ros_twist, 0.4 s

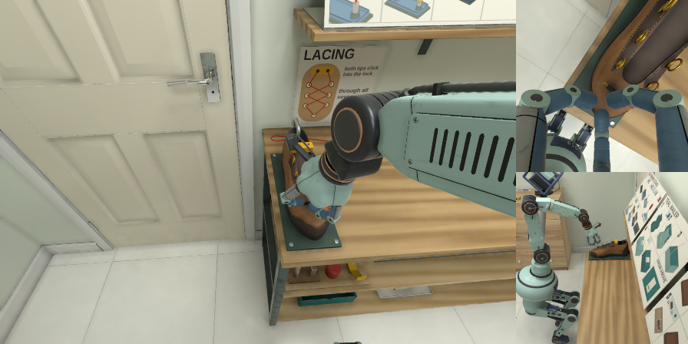R 371 79 918, 29 10 -95, 11 -99 -7, 13, tips 0 -15 132, 13 7 132, -13 7 133. Base. Head -5 46. Camera 91 203 1305, 70 -6 -72, -8 -100 0

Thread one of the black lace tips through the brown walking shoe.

twist: {linear: {x: 0.009, y: 0.022, z: 0.002}, angular: {x: -0.75, y: 0.36, z: -0.22}}
gripper: {position: 0.013}
thumb: {thumb_x: 0.000, thumb_y: 0.000, thumb_z: 0.000}
index: {index_x: 0.000, index_y: 0.000, index_z: 0.000}
middle: {middle_x: 0.000, middle_y: 0.000, middle_z: 0.000}
cmd_vel: {linear: {x: 0.000, y: 0.000}, angular: {z: 0.000}}
head: {pan: 0.00, tilt: 0.00}
